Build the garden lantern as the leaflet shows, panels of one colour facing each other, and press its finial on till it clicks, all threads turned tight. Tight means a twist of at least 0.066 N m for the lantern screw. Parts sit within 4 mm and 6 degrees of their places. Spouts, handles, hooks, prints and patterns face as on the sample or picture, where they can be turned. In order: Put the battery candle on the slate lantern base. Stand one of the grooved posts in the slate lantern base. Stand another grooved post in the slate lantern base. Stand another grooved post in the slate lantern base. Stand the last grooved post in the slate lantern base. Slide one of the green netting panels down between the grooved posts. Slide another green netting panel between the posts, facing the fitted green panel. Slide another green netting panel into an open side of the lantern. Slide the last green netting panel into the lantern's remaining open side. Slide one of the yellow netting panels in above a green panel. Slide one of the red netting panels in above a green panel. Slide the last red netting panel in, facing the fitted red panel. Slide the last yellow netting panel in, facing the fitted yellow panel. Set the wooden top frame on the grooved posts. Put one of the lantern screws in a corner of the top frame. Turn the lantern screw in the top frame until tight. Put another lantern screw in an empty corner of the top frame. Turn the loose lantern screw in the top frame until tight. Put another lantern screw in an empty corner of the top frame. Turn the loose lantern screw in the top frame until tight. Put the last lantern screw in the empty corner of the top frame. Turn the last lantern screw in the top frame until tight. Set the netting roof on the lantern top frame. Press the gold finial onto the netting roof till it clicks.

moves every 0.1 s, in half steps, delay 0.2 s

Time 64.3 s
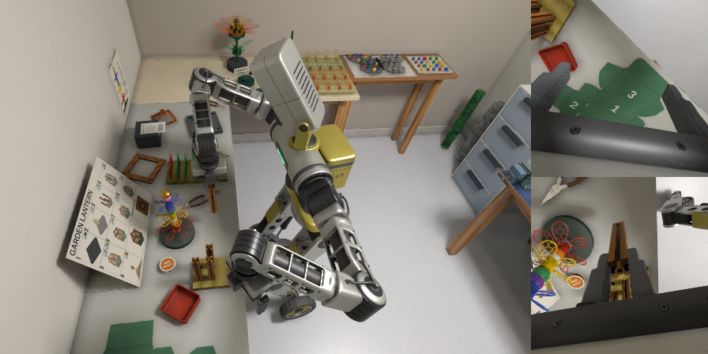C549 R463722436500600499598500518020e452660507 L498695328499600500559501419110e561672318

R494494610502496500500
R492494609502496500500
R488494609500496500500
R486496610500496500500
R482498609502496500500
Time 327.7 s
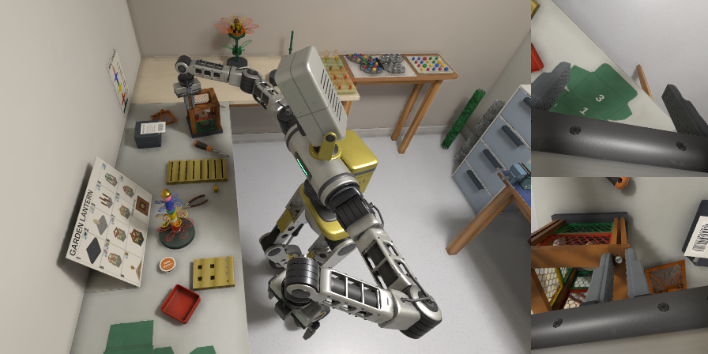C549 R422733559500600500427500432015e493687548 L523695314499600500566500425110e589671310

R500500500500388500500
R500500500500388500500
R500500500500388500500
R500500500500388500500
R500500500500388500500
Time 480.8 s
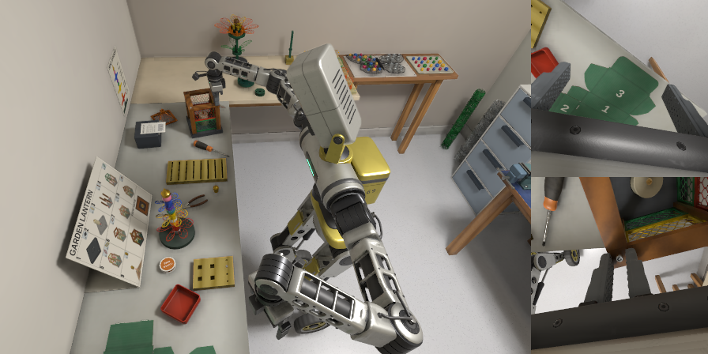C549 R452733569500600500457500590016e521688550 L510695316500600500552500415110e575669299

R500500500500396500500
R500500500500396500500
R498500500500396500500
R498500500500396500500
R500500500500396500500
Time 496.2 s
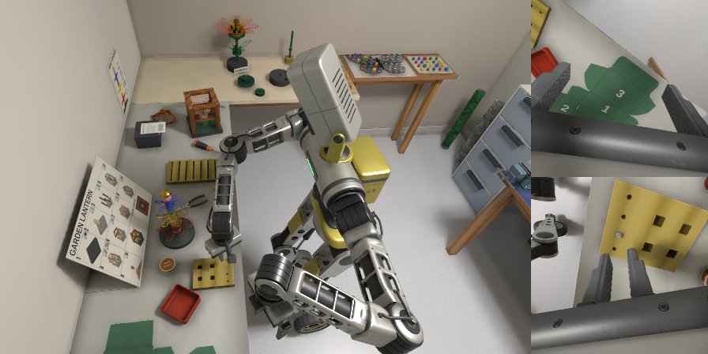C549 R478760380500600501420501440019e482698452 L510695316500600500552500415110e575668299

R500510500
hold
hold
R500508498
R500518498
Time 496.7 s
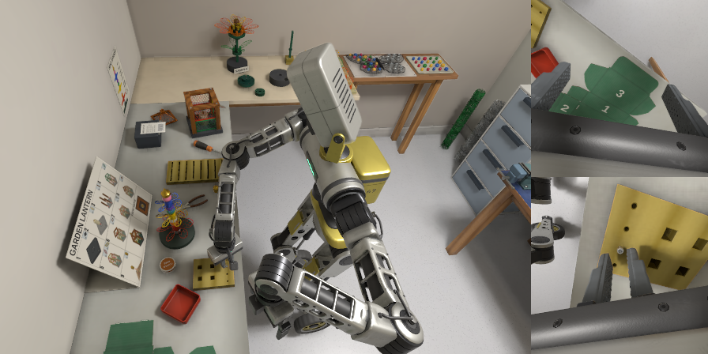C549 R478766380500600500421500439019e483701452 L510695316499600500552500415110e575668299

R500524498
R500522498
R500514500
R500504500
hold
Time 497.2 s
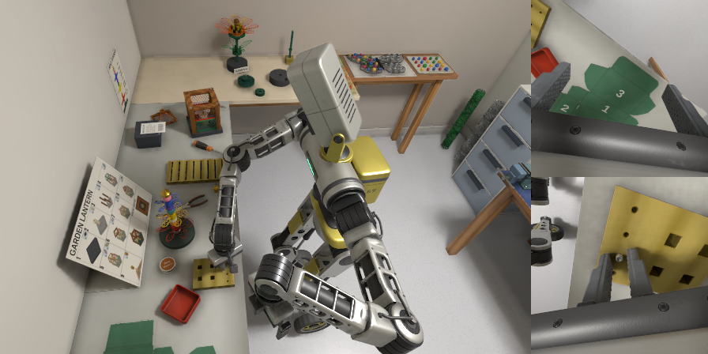C549 R478770380500600500421500439019e484703451 L510695316499600500552500415110e575668299

hold
R500500500500500500488
hold
hold
R500500500500500500497
hold
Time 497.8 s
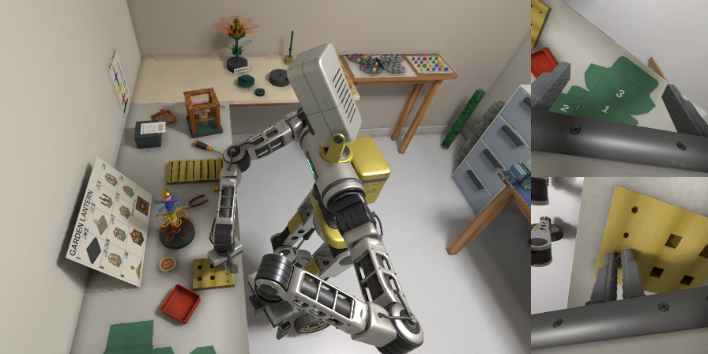C549 R478770380500600500421500439008e484703451 L510695316499600500552500415110e575668299

hold
R500482500
R499464504500498500500
R495452524500492500500
R493452549500486500500
R488452573500480500500
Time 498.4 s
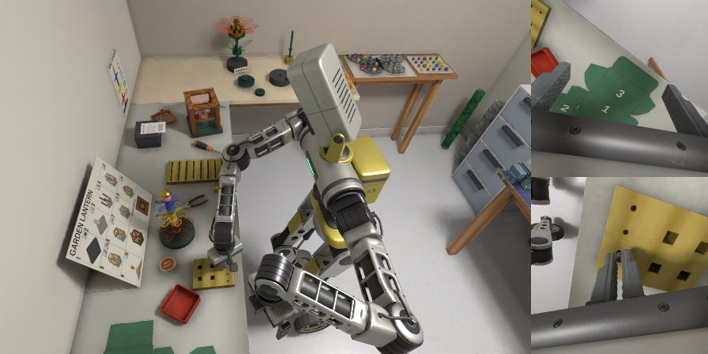C549 R478764382500600500422500437007e482700453 L510695315499600500552500415110e575668299

R483456588502474500500e469470587
R479460595502472500500e475468596
R475462598502470500500e484470598
R471464597500470500500
R467466596500470498500
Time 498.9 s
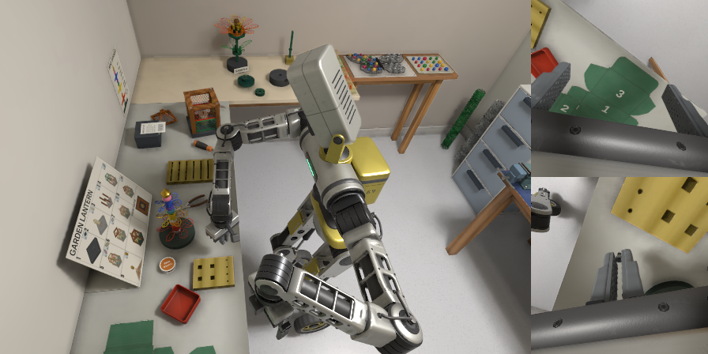C549 R474753402500600500437500423007e475693477 L510695315500600500552500415110e575669299

R462468595502470498500
R458468594502468500500
R455468590500468500500
R451470589502468500500
R446472586502468500500
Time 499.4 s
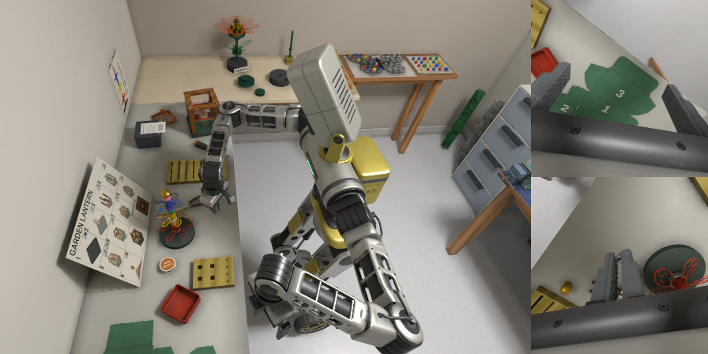C549 R463744428500600500462500408007e477688501 L510695316499600500552500415110e575669299

R441470583500468500500
R439470582500468500500
R436470578500468500500e517476537
R431470575500470500500
R427470574502470502500
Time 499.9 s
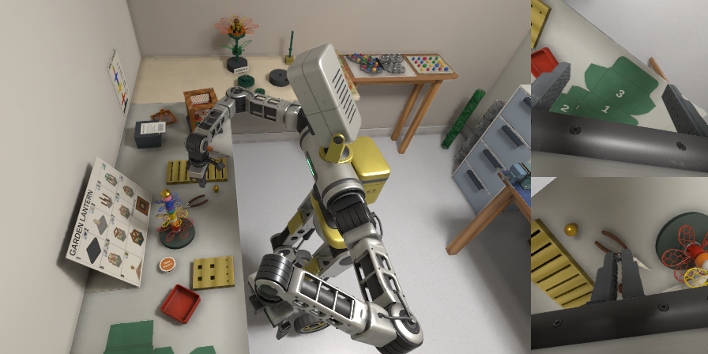C549 R448736451500600500490500400007e482683516 L510695316499600500552500415110e575669299

R426472570502468502500
R423472565500468500500
R422472561500470500500
R425474556500472502500
R438480543500476502500
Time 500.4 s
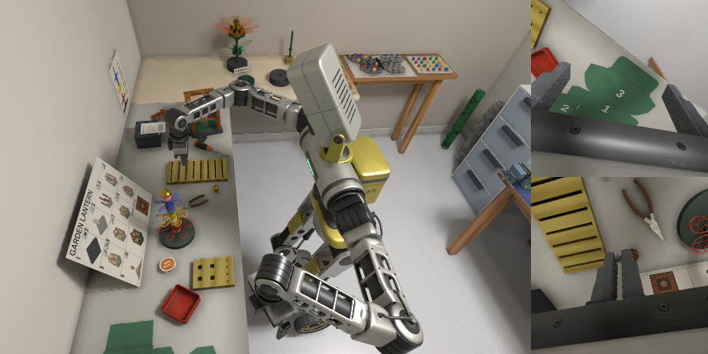C549 R428728470501600500519500402007e482680515 L510695316499600500552500415110e575669299

R454486531502484502500
R475492516502492502500
hold
hold
R500500498500500500500
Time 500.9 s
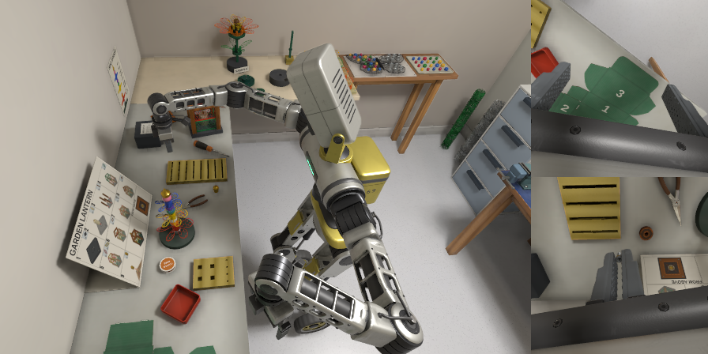C549 R415724479500600500534500406007e479678510 L510695315499600500552500415110e575669299

hold
hold
R500500500
B500500495
B500500488
B500500479
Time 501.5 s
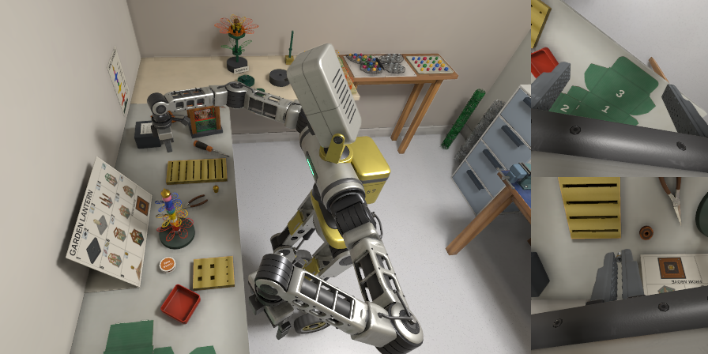C549 R416724480500600501533500406007e480678510 L509695316499600500551500414110e574669299

R500500502 B500500470
L498500500 B500500461
R500500502 B500500454
L498500502 B500500447
R500500502 B500500441
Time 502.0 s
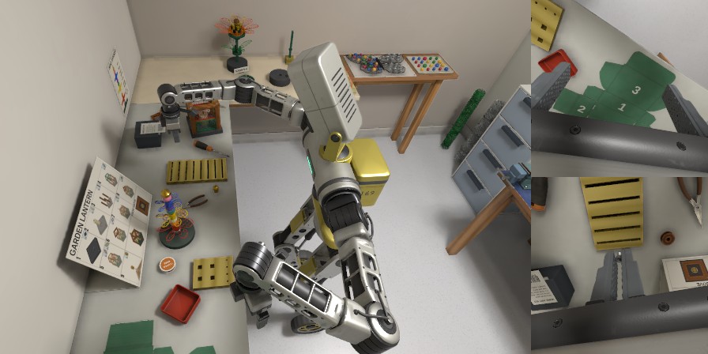C549 R423724498500600500521500402007e490678521 L496695324500600500541500409110e558668300

B500500435
B500500430
B500500425
R502500502 B500500422
B500500420
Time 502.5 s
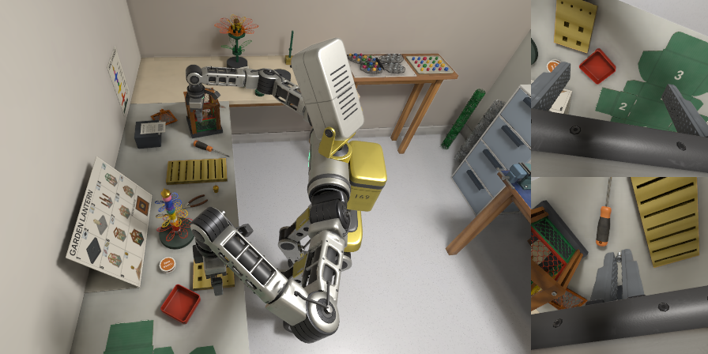C549 R448724537500600500493500400007e516678539 L470695350500600500514500401110e526668308

B500500418
B500500418
B500500418
B500500420
B500500422
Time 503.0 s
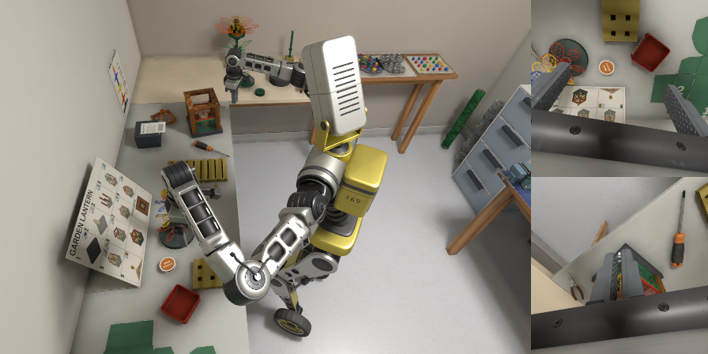C549 R483724567500600500466500406007e552678551 L452695381500600500486500401110e491668328

L500500500 B500500425
B500500430
B500500435
R498500498 B500500441
B500500447
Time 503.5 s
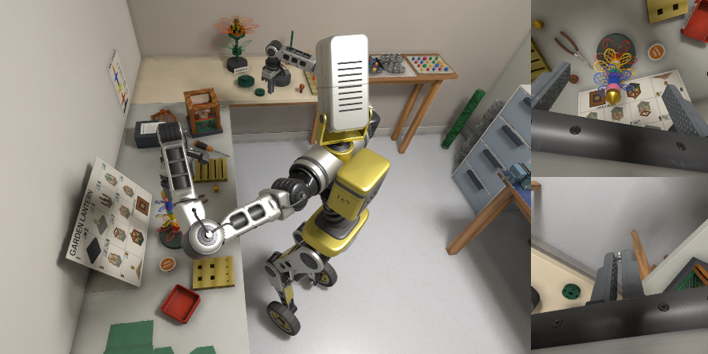C549 R524724587500600500442500419007e586678551 L443695416500600500459500409110e466668354

B500500454
B500500462
L500500498 B500500470
R498500500 B500500479
L500500498 B500500488
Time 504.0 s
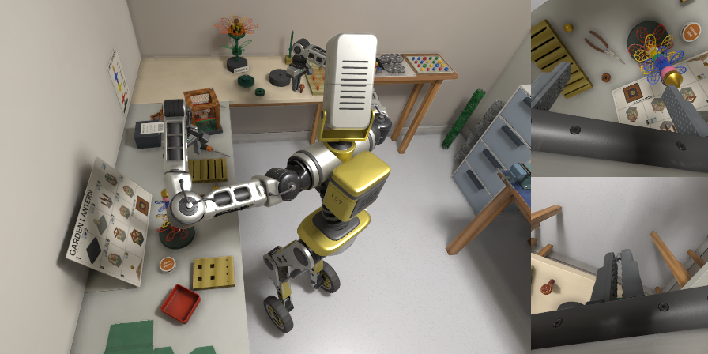C549 R551724592500600500428500430007e606678547 L442695438500600500444500417110e455668372

R496500499 L500500498 B501500497
B505500508
B513500521
L498502500 B521501534
R496502501 L498502500 B529501545
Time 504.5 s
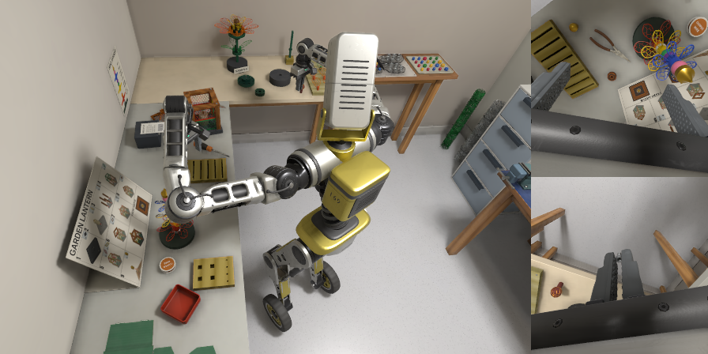C549 R547723594500600500430500429007e603678550 L441695438500600501445500416110e454669373

B535502555
R496500501500498500500 L498500498 B540502563
B543503570
R498500498 B546503574
B547503576
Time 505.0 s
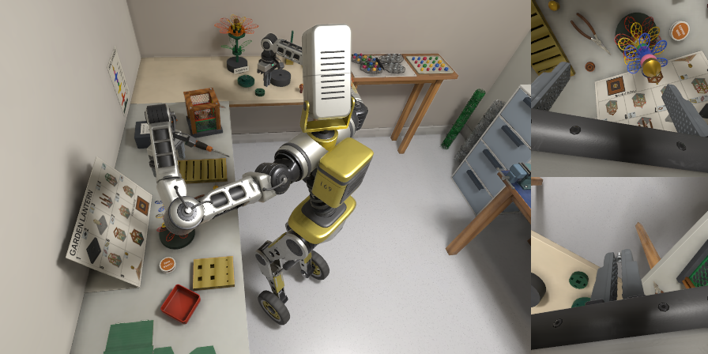C549 R499724599500600500447500415007e563678568 L429695424500600501464500407110e456669363

B547503575
B545503572
B542503567
B537503560
L502500500 B532502551
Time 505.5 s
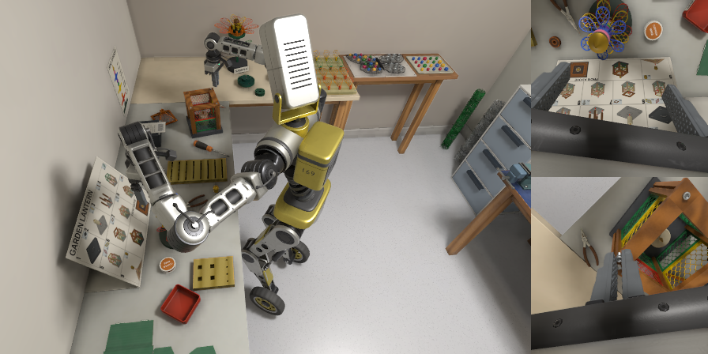C549 R438724591501600500472500404007e509678578 L419695403500600501491501400110e462669352

B525501541
R502500502 B518500529
L502498502 B509500516
R505498503 L500498502
hold
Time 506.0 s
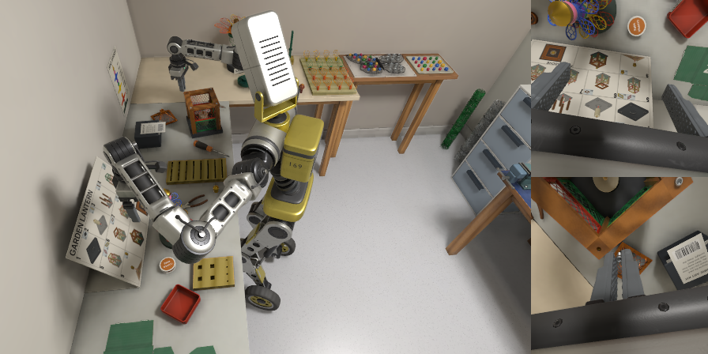C549 R409724580501600500486500401007e481678577 L416695392500600500505500400110e465669347

hold
hold
R498500500500502500500
R500500500
hold
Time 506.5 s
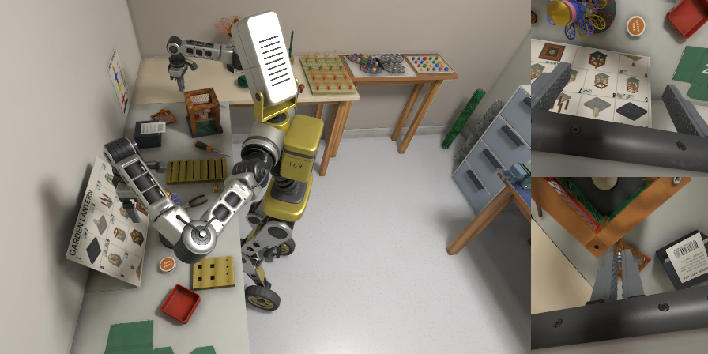C549 R410724581500600500485500401007e482678578 L416695392500600500505500400110e465669347

hold
R507500521500502500500
R511504540500504500500
R511520540500506500500
R508534527
R503528514
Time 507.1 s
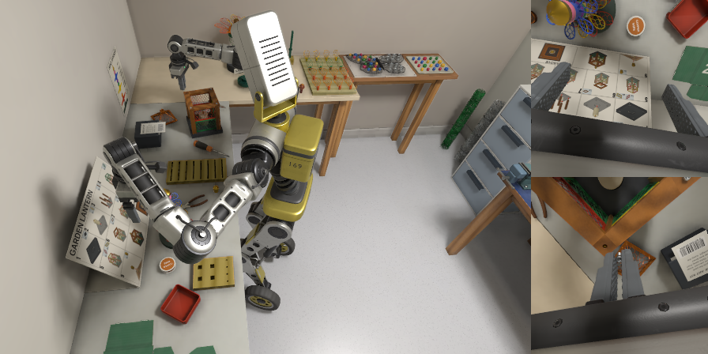C549 R412724586500600500483500401007e483679579 L416695392500600500505500400110e465669347

R501510504
hold
hold
R500500500
R500504500
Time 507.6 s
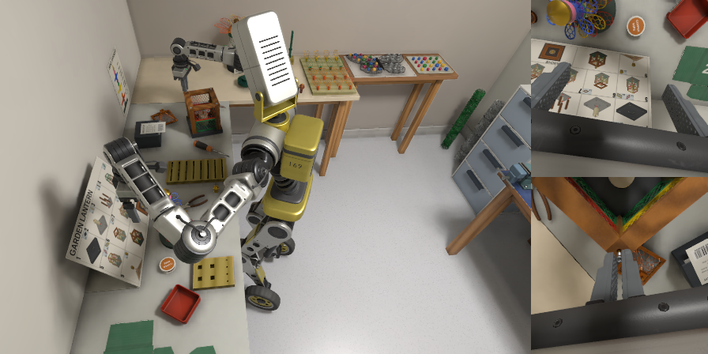C549 R412729588500600500482500402007e483680579 L416695392500600500505500400110e465669347

R500508500
R500510500
R500510500
R500510500
R500510500
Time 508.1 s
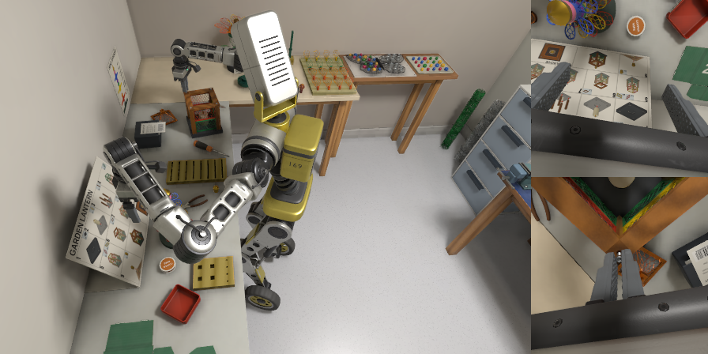C549 R412731588500600500482500402007e484681579 L416695392500600500505500400110e465669347

R500508500
R500508500
hold
hold
hold
R500506500500542500500
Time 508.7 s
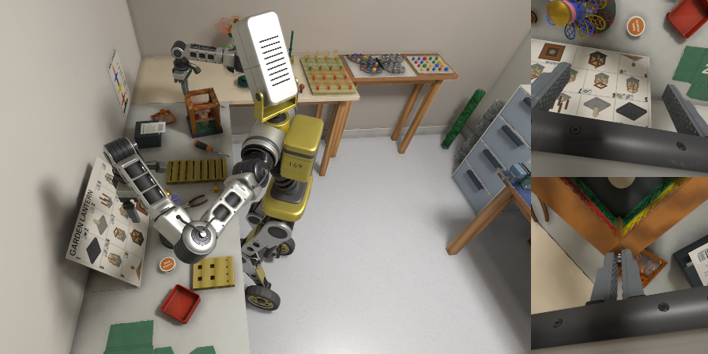C549 R412732588500600500482500402007e484682579 L416695392500600500505500400110e465669347

R500506500500584500500
R500504500500598500500e502500502
R500504500500600500500
R500504500500602500500
R500504500500602500500
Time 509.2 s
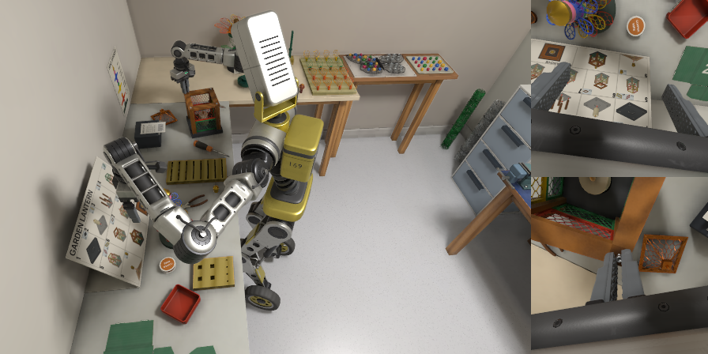C549 R412732588500600500425500434007e484682580 L416695392500600500505500400110e465669347

R500504500500600500500
R500504500500600500500e500494502
R500504500500602500500
R500502500500602500500
R500502500500600500500
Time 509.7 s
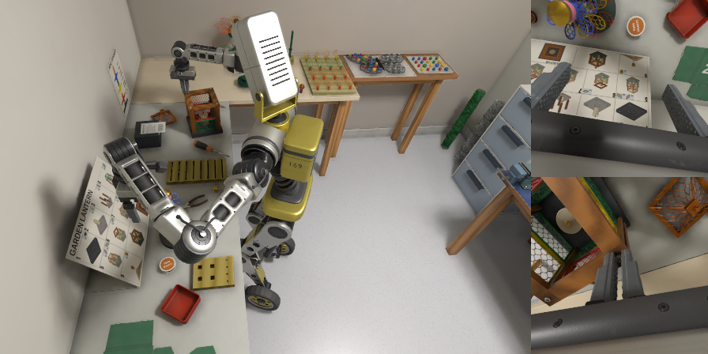C549 R412732588500600500402500521007e484682580 L416695392500600500505500400110e465669347

R500502500500600500500
R500502500500600500500
R500502500500594500500e498498500
R500502500500558498500
R500502500500520500500
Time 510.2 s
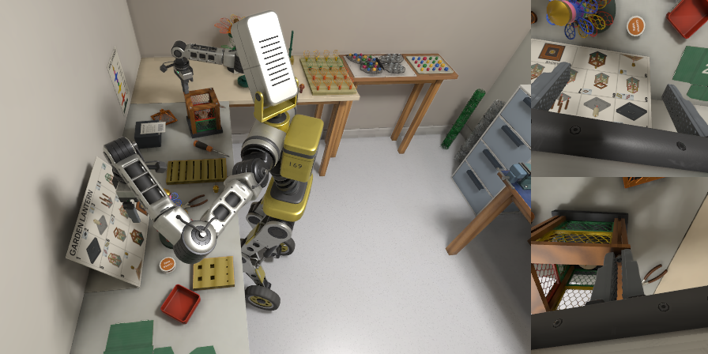C549 R412732588500600500463500593007e484683580 L416695392500600500505500400110e465669347

R500502500500504500500
hold
hold
R500502500500452500509
R500502500500406500500
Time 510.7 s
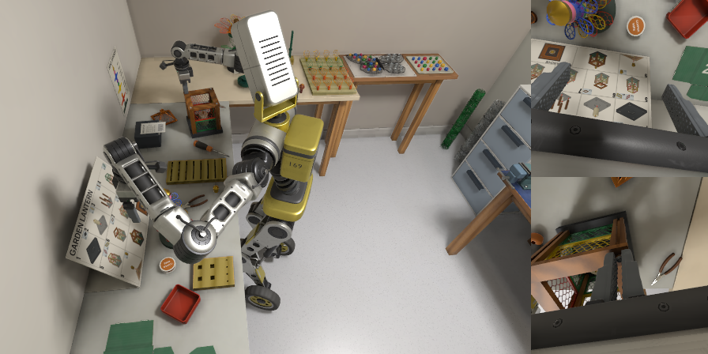C549 R412732588500600500466500594007e484683580 L416695392500600500505500400110e465669347

R500502500500390500500
R500498500498390500500e502492502
R500498500500388500500
R500498500500388500500
R500502500500388500500
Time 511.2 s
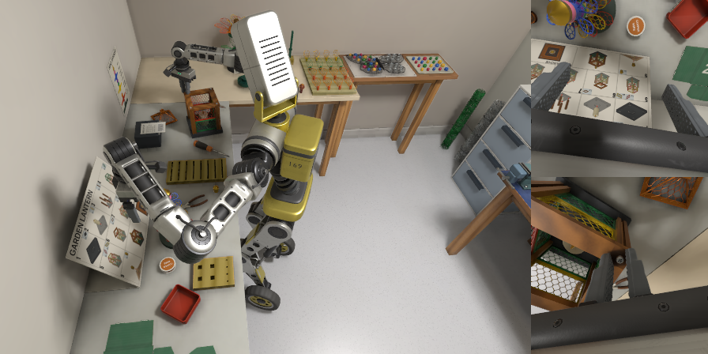C549 R412732588500600500404500527016e484682580 L416695392500600500505500400110e465669347

R500502500500388500500
R500500500500388500500
R500500500500388500500
R500500500500390500500
R500500500500390500500
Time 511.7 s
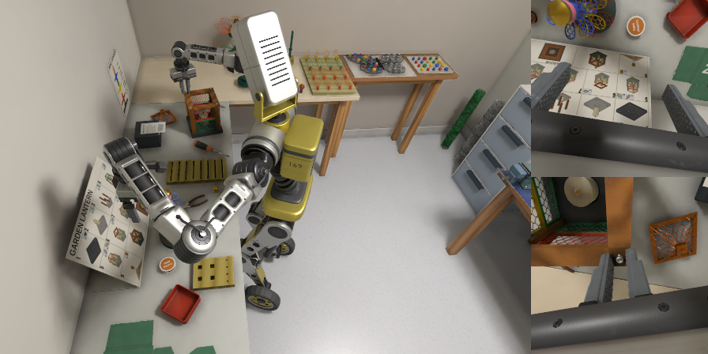C549 R412733588500600500429500430016e484683580 L416695392500600500505500400110e465669347

R500500500500388500500
R500500500500388500500
R500500500500388500500
R500500500500388500500
R500502500500388500500e498484502
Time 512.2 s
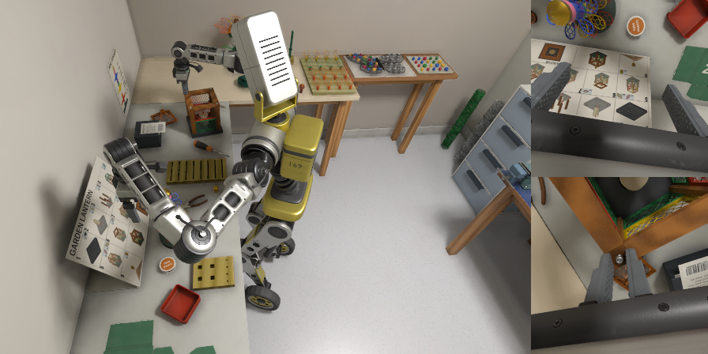C549 R412733588500600500534500406016e484684580 L416695392500600500505500400110e465669347

R500502500500388500500
R500498502500390500500
R500500500500390500500
R498500500500388500500
R498500500500388500500
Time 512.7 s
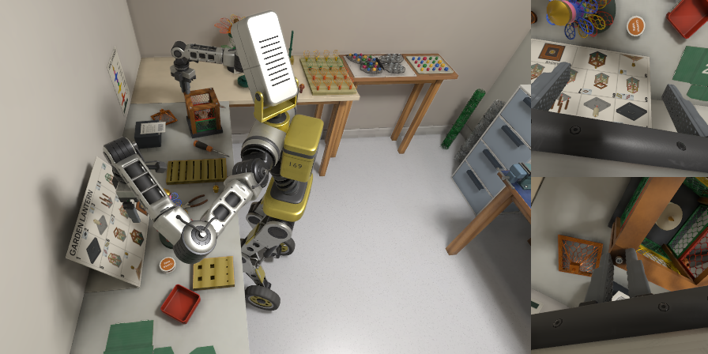C549 R412733588500600500596500471016e484682580 L416695392500600500505500400110e465669347

R500500500500388500500e500494502
R500502500500388500500
R500500500498390502500
R500500500498396500500
R500500500500434500500
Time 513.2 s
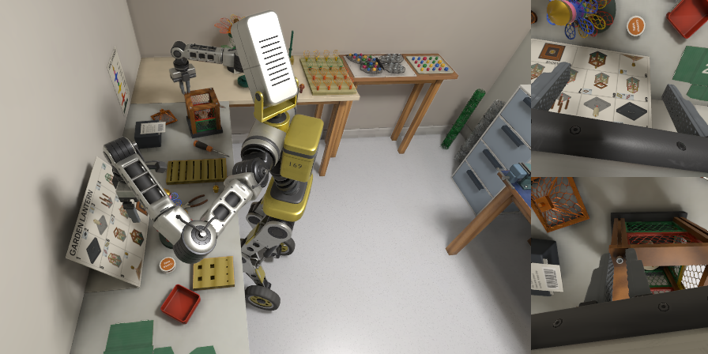C549 R412733588500600500573500568016e484682580 L416695392500600500505500400110e465669347

hold
hold
R500500500500500500500
hold
R500500500500508500491e500494502
R500500500500546500500e500494502
